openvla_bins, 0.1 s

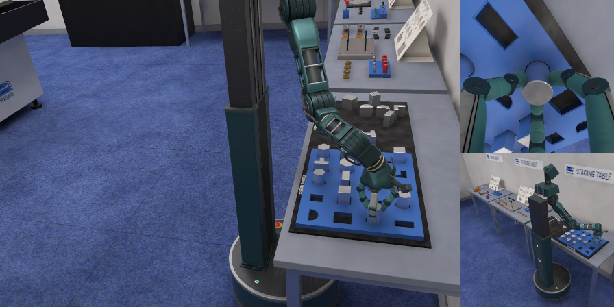R 426 161 1242, 10 85 51, -99 13 -3, 32, tips 0 -24 152, 21 12 151, -22 12 152. Base. Camera 1708, -10 -85 -51

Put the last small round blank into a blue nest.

128 130 129 128 128 128 29 128 128 128 128 128 128 128 128 128 128 128 128
